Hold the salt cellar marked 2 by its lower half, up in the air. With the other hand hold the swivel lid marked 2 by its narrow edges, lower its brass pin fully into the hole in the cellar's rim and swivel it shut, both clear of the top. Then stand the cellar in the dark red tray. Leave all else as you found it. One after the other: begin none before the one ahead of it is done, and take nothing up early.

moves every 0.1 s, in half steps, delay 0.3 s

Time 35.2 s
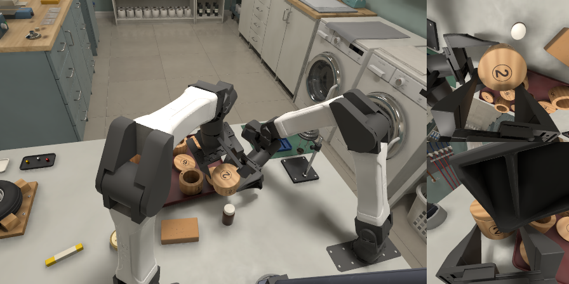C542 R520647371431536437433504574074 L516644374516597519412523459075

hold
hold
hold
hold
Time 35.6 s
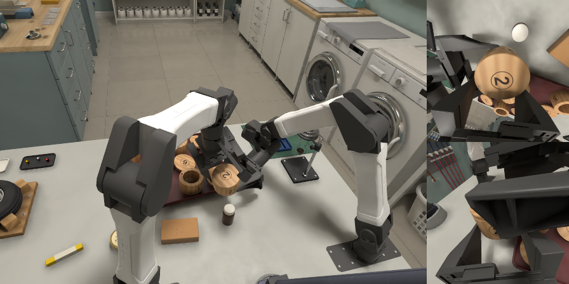C542 R520647371431536437433504574074 L517647374516597519412523459075

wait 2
L503508500498504501500
L502512499500506503500
L503514495500506503500
L505514493
L505508493498500501500
L505500493500498500500
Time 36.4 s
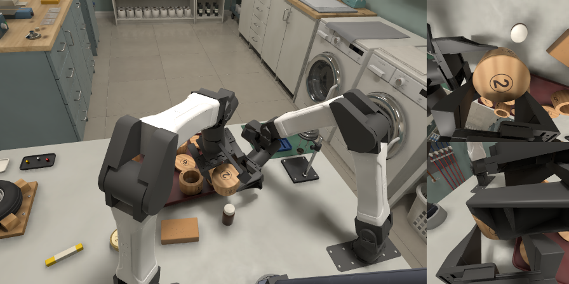C542 R520647371431536437433504574074 L517648373515597518411521461075

hold
hold
hold
L502500499501500502491
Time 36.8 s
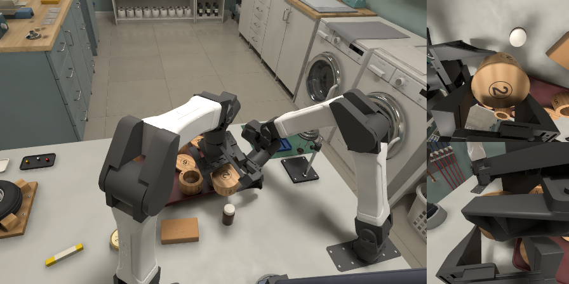C542 R520647371431536437433504574074 L518649372515597517410521461075

hold
L500498500
hold
hold
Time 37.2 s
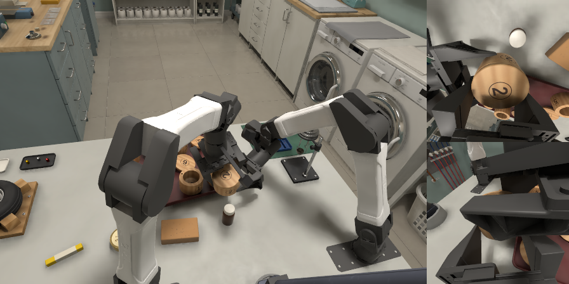C542 R520647371431536437433504574074 L518649372515597517410520461073

L500498500502500499490
hold
hold
R500494500497500502510 L501498502500500500500
hold
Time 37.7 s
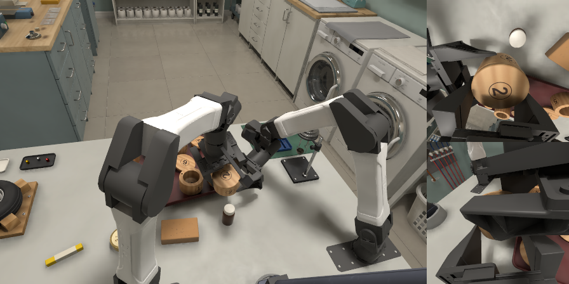C542 R520647371431536437433504574074 L518649372515597517410521461073

R500494500
R506492508500500503500 L501500502
R514490517502500503500
R521486527504500502500
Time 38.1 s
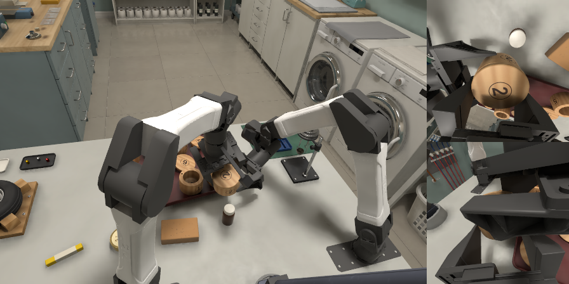C542 R520647371431536437433504574075 L518649372515597517410521461073

R527486534507500499500
R528480539513500494500
R526476543523500490500
R526472546528500488500
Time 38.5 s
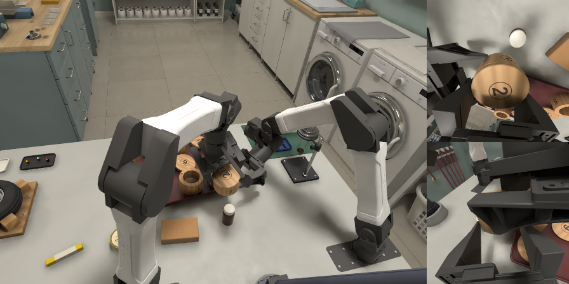C542 R523645376431537438434501575075 L518649372515597517410521461073

R527466550533502490500 L500500503500498500500
R529458556533506494500 L495500509497490500500
R530450560530510499500 L491498520493482501500
R532444559523516510500 L486496531491472502500
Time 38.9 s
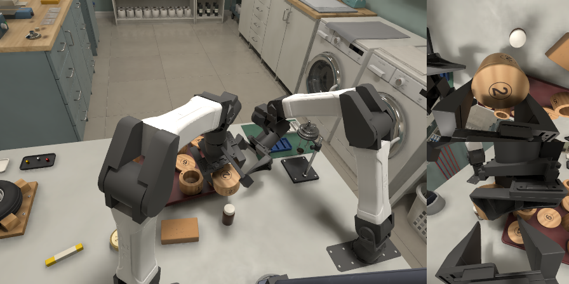C542 R527641383433549444434495575075 L518649372515597517410521461073

R530438558518520519500 L485498540491464502500
R528432549512520528500 L484500544490460500500
R527424540509518534500 L483504546490460500500
R525414529509514534500 L483506546490460500500
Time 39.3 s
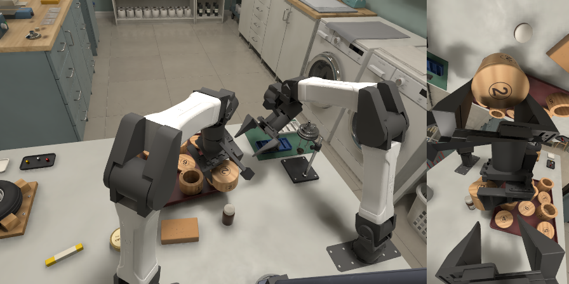C542 R533630396426555461442478579075 L516649377511598515418518446073

R523402523513512533500 L485508545491460502500
R525392516518510529500 L484508544491458502500
R527384509522510528500 L484508544492458499500
R535380503524512527500 L482508545492458499500
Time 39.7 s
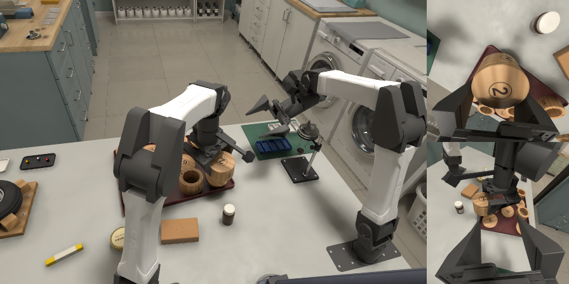C542 R538615402413541473456462582075 L513650385507599511434513426073

R544382501524512527500 L483506546492460499500
R554384503523512525500 L484506544492460499500
R558386502523512525500 L484506544492460499500
R550404499521512519500 L482510542491458502500
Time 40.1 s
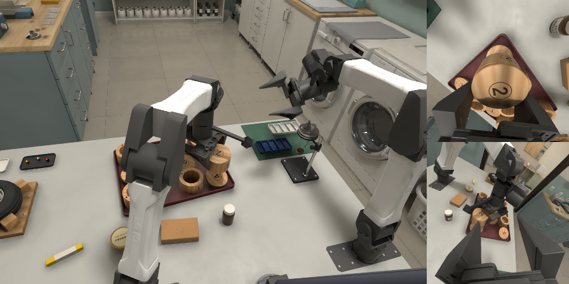C542 R544597403406531483468446578075 L510651393505600508453509412073

R538424496517510515500 L482512542493458501500
R523452494511506507500 L483514539493460501500
R513470494505504503500 L484514541493460501500
L486514534493466501500
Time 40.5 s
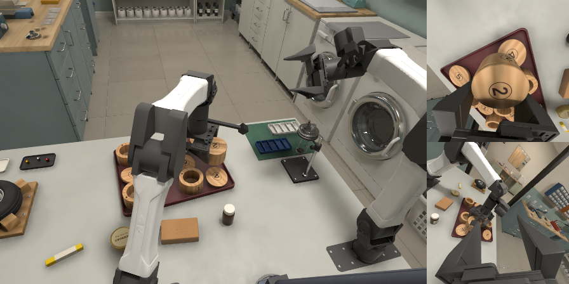C542 R554577403402519495483431571075 L506653402502600504480504402073

L489514524494474499500
R502496499500500500500 L492510516497482500500
L496506511497490500500
L498504507499494498500
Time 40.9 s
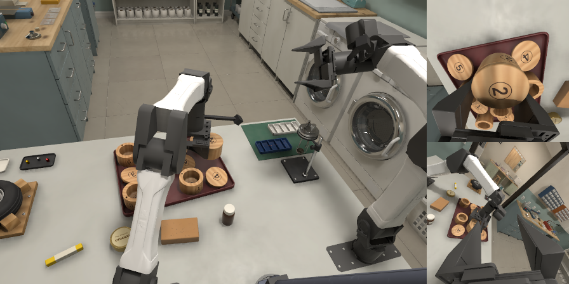C542 R555573403402518497485429569075 L504656408501600500501500400073

hold
hold
hold
hold
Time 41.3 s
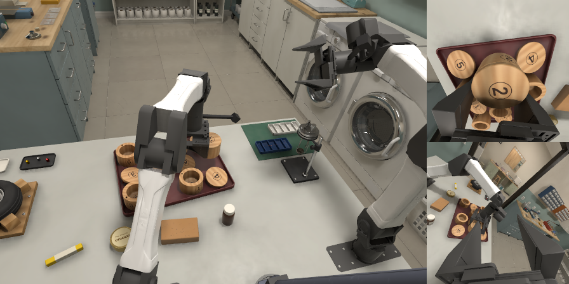C542 R555573402402518497485429569075 L503656410501600499506499400073

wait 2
L505508503499498496500
L509522508498498494500
L508538507498496494500
L505550503496496495500
L503552500
L504548502
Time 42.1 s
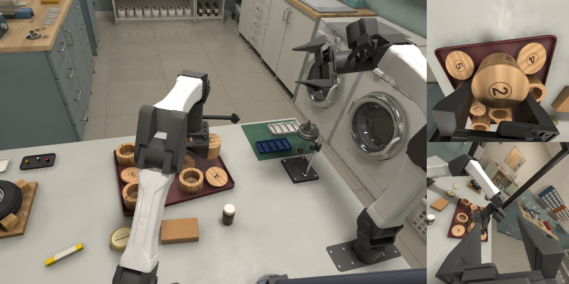C542 R555573402402518497485429569075 L503659410503600498506498400073

L504540502
L502530503
L502520503
L504514502
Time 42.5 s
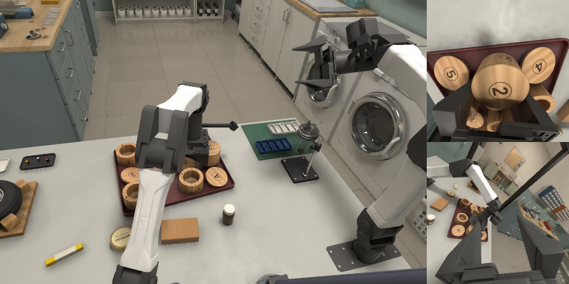C542 R555573402402518497485429569075 L504668410504600497507496400073

hold
hold
L501504502499500498500
hold
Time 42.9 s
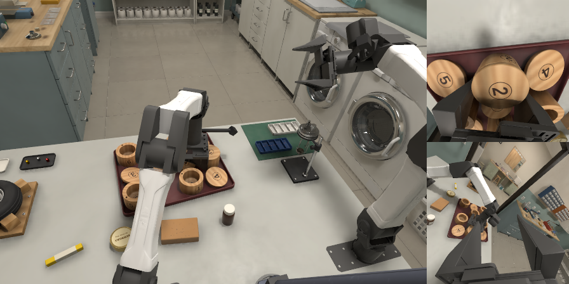C542 R555573402402518497485429569075 L504672410504600497507496400073

hold
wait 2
L502504499500500500510
hold
L497498500
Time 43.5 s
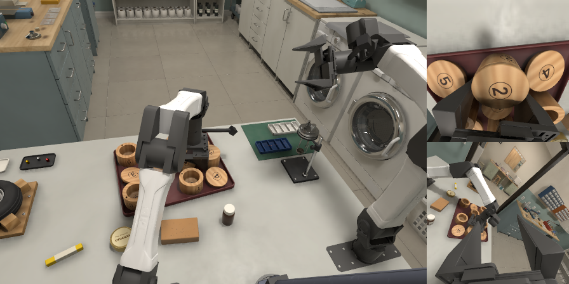C542 R555573402402518497485429569075 L504672410504600496507496400073

L493486498502504499500
L492474496
L490462497
L489450499502502499500
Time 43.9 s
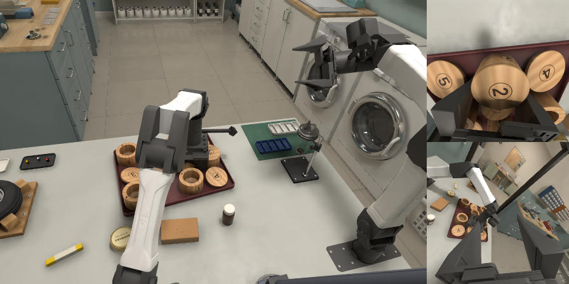C542 R555573402402518497485429569075 L504672410504600496507496400075

L490438500504502499500
L493426498507502499500
L498418497512500498500
L499418498515500496500
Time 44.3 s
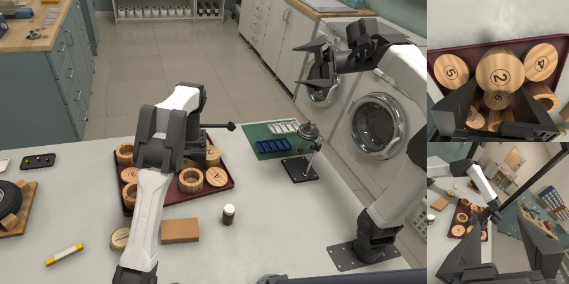C542 R555573402402518497485429569075 L501663410505600498505498400075

L498426501519500495500
L500444503518502496500
L501462502513502497500
L501478502
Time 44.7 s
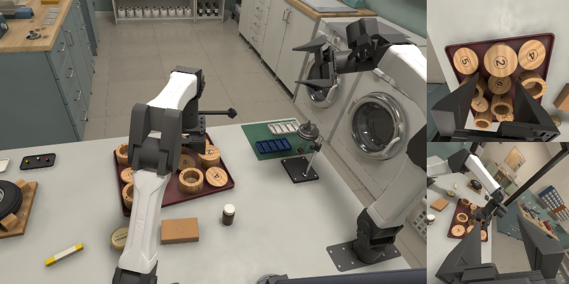C542 R555573402402518497485429569075 L501649410507600507506507400075

hold
hold
hold
hold
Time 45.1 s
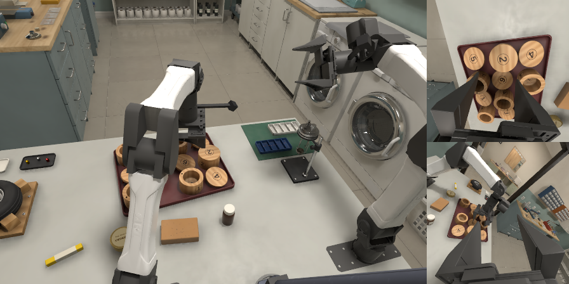C542 R555573402402518497485429569075 L501645411508599512505512401075

hold
hold
hold
hold
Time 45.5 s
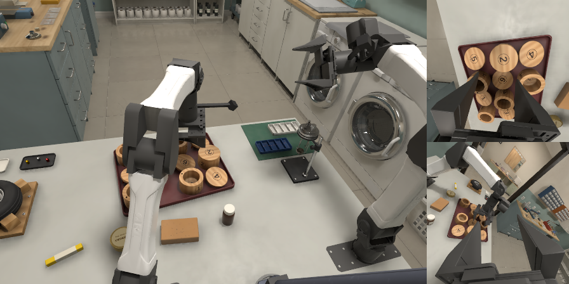C542 R555573402402518497485429569075 L501644411508599512505512401075

hold
hold
hold
hold
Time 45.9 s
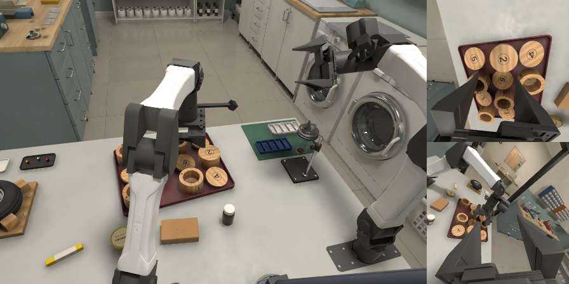C542 R555573402402518497485429569075 L501644411508599512505512401075

done
